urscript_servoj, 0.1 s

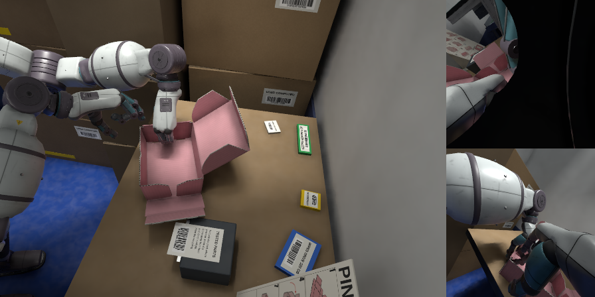R joints 63 21 -55 123 -3 -81 48, 666 86 853, 36 10 -93, 89 24 38, 49, tips 22 10 154, 22 104 155, 9 54 93. L joints 72 18 -29 80 60 -99 -64, 773 106 763, 1 17 -99, 10 98 17, 2, tips 21 -37 153, 26 -63 152, 9 -56 78. Torso joints 399. Base. Camera 808 -544 1415, 16 66 -74, 98 -18 5
servoj([1.0927, 0.3696, -0.9581, 2.1472, -0.0440, -1.4088, 0.8433]) # right
rq_move(151) # right
set_thumb([0.022, 0.010, 0.154]) # right
set_index([0.022, 0.104, 0.155]) # right
set_middle([0.009, 0.054, 0.093]) # right
servoj([1.2530, 0.3136, -0.5023, 1.3973, 1.0468, -1.7355, -1.1109]) # left
rq_move(252) # left
set_thumb([0.021, -0.037, 0.153]) # left
set_index([0.026, -0.063, 0.152]) # left
set_middle([0.009, -0.056, 0.078]) # left
set_torso([0.399])
set_base([0.000, 0.000, 0.0000])

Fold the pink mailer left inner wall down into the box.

servoj([1.0828, 0.3666, -0.9736, 2.1008, -0.0694, -1.3336, 0.8508]) # right
rq_move(148) # right
set_thumb([0.021, 0.010, 0.154]) # right
set_index([0.022, 0.106, 0.155]) # right
set_middle([0.008, 0.054, 0.093]) # right
servoj([1.2502, 0.3136, -0.5006, 1.3922, 1.0504, -1.7330, -1.1176]) # left
rq_move(255) # left
set_thumb([0.020, -0.051, 0.150]) # left
set_index([0.027, -0.054, 0.149]) # left
set_base([0.000, 0.000, -0.0002])
